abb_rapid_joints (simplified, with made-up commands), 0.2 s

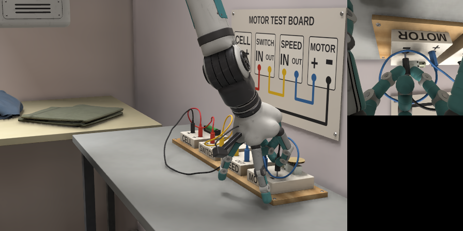R joints 50 66 93 -99 -32 10, 534 -363 76, 55 15 -82, 56 66 50, 80, tips 0 -107 138, 111 -36 129, 8 14 147, 12 -17 93, -7 -2 142. Torso joints 872. Base. Camera -40 -1259 383, 35 92 -20, 93 -36 -1
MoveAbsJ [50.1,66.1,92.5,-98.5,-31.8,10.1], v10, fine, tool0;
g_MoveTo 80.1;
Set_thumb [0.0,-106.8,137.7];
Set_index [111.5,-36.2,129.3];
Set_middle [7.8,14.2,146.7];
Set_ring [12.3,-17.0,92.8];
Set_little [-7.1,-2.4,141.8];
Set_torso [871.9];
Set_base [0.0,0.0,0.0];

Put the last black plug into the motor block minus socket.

MoveAbsJ [50.8,66.2,92.7,-98.7,-32.1,9.6], v40, fine, tool0;
g_MoveTo 64.8;
Set_thumb [0.0,-106.6,137.8];
Set_index [111.7,-36.4,129.2];
Set_middle [1.7,6.3,141.6];
Set_ring [12.4,-17.2,92.4];
Set_little [-0.9,2.8,136.9];
